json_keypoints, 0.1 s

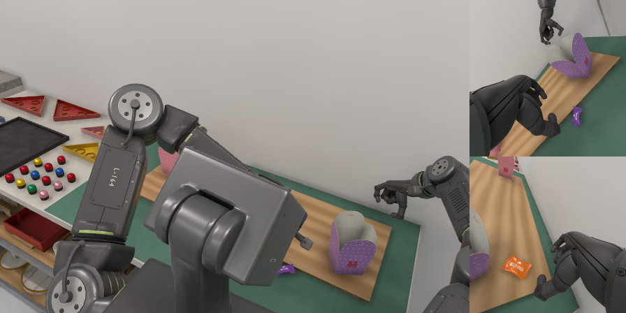R 672 -196 102, -16 14 -98, 72 70 -2, 31, tips 13 9 91, 13 70 91, 5 37 62, -9 34 55, -18 33 50. L 431 -11 131, 9 7 -99, -97 22 -7, 20, tips 14 -17 91, 14 -61 92, 5 -37 62, -8 -34 55, -17 -33 50. Base. Camera -156 -120 734, 76 33 -56, 43 -90 5
{"right": {"points": [691.4, -213.1, 219.0, 653.5, -214.1, 102.3, 690.2, -178.2, 101.4], "thumb": [12.8, 9.1, 90.9], "index": [12.8, 69.6, 91.3], "middle": [5.2, 36.6, 62.4], "ring": [-8.6, 33.9, 55.4], "little": [-17.6, 33.1, 50.0]}, "left": {"points": [420.7, -19.6, 249.7, 412.1, -6.7, 129.1, 450.6, -15.4, 131.9], "thumb": [13.6, -16.9, 90.7], "index": [13.9, -61.4, 91.7], "middle": [5.4, -36.8, 62.1], "ring": [-8.0, -33.8, 55.2], "little": [-17.4, -32.8, 50.0]}, "base": [0.0, 0.0, 0.000]}

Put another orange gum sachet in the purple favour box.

{"right": {"points": [692.5, -214.1, 207.3, 651.6, -212.1, 91.6, 689.1, -176.7, 90.4], "thumb": [12.9, 9.0, 90.8], "index": [12.5, 69.9, 91.0], "middle": [5.2, 36.1, 62.4], "ring": [-8.6, 33.9, 55.3], "little": [-17.4, 33.1, 50.2]}, "left": {"points": [418.8, -14.6, 234.3, 408.8, -6.6, 113.3, 448.4, -7.0, 116.6], "thumb": [13.4, -16.3, 91.3], "index": [13.9, -61.5, 91.6], "middle": [5.4, -37.1, 62.3], "ring": [-8.1, -34.0, 54.6], "little": [-17.2, -32.7, 50.1]}, "base": [0.0, 0.1, 0.000]}
